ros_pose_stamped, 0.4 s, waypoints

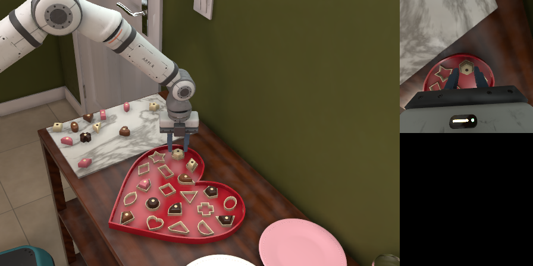R 677 -71 824, 1 -1 -100, 94 -34 1, 36. Base. Camera 270 -938 1657, 38 68 -63, 90 -43 8
pose: {position: {x: 0.6768, y: -0.0712, z: 0.8238}, orientation: {x: 0.819, y: 0.573, z: 0.002, w: 0.006}}
gripper: {position: 0.0357}
base: {forward: 0.0000, left: 0.0000, turn_left: 0.000}

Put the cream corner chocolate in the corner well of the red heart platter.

pose: {position: {x: 0.6356, y: -0.0279, z: 0.8514}, orientation: {x: 0.827, y: 0.562, z: -0.001, w: 0.004}}
base: {forward: -0.0001, left: 0.0000, turn_left: 0.000}
